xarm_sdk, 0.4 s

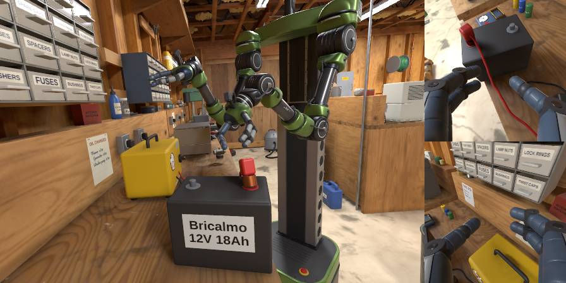R 729 -160 1275, 96 -3 -27, 0 -99 12, 42, tips 0 -30 145, 12 29 146, -12 29 147. L 696 138 1078, 69 39 -61, 28 -92 -27, 40, tips 0 29 145, 12 -28 147, -12 -28 147. Camera 1124 485 1194, -69 -70 -19, -70 71 -7
right.set_servo_cartesian([728.9, -160.2, 1275.3, 155.7, -72.7, 23.3])
right.set_gripper_position(282)
right.move_thumb(0.0, -30.1, 145.2)
right.move_index(11.5, 29.0, 146.2)
right.move_middle(-11.5, 28.8, 146.6)
left.set_servo_cartesian([696.1, 138.0, 1078.5, -156.5, -48.0, -1.1])
left.set_gripper_position(270)
left.move_thumb(0.0, 29.1, 145.3)
left.move_index(11.5, -28.3, 146.5)
left.move_middle(-11.5, -27.9, 146.6)

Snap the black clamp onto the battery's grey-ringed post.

right.set_servo_cartesian([729.2, -160.5, 1275.7, 155.7, -72.7, 23.2])
right.set_gripper_position(281)
right.move_thumb(0.0, -29.6, 145.3)
right.move_index(11.5, 28.7, 146.2)
right.move_middle(-11.5, 29.0, 146.5)
left.set_servo_cartesian([747.0, 163.0, 1123.1, -163.2, -65.0, 34.9])
left.set_gripper_position(268)
left.move_thumb(0.0, 29.3, 145.1)
left.move_index(11.5, -28.8, 146.5)
left.move_middle(-11.5, -27.7, 146.6)
